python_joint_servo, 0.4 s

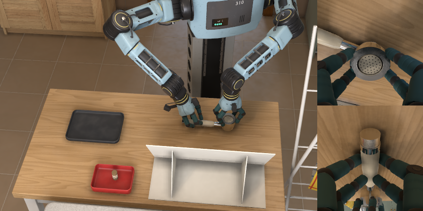R joints -55 118 27 118 -71 33 52, 424 -218 23, 14 41 -90, -95 32 0, 18, tips 19 -17 130, 19 17 130, -19 12 128, -19 -12 128. L joints 102 -11 -120 65 -64 68 160, 465 -98 52, 0 0 -100, -5 100 0, 42, tips 20 29 130, 19 -30 131, -19 -29 131, -19 30 131. Torso joints 682. Base. Camera 1709 -601 1562, -67 12 -73, 21 98 -3
right.servo_j([-0.959, 2.066, 0.473, 2.061, -1.239, 0.577, 0.916])
right.gripper.move(0.018)
right.move_thumb(0.019, -0.017, 0.130)
right.move_index(0.019, 0.017, 0.130)
right.move_middle(-0.019, 0.012, 0.128)
right.move_ring(-0.019, -0.012, 0.128)
left.servo_j([1.784, -0.198, -2.087, 1.131, -1.116, 1.179, 2.798])
left.gripper.move(0.042)
left.move_thumb(0.020, 0.029, 0.130)
left.move_index(0.019, -0.030, 0.131)
left.move_middle(-0.019, -0.029, 0.131)
left.move_ring(-0.019, 0.030, 0.131)
torso.move(0.682)
base.move(0.000, 0.000, 0.000)

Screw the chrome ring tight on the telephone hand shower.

right.servo_j([-0.956, 2.079, 0.470, 2.060, -1.247, 0.578, 0.933])
right.gripper.move(0.003)
right.move_thumb(0.018, 0.012, 0.113)
right.move_index(0.019, -0.026, 0.097)
right.move_middle(-0.019, -0.022, 0.105)
right.move_ring(-0.019, 0.022, 0.104)
left.servo_j([1.754, -0.199, -2.080, 1.117, -1.145, 1.179, 2.608])
left.gripper.move(0.027)
left.move_thumb(0.019, 0.002, 0.120)
left.move_index(0.020, 0.014, 0.110)
left.move_middle(-0.018, 0.014, 0.110)
left.move_ring(-0.018, -0.013, 0.110)
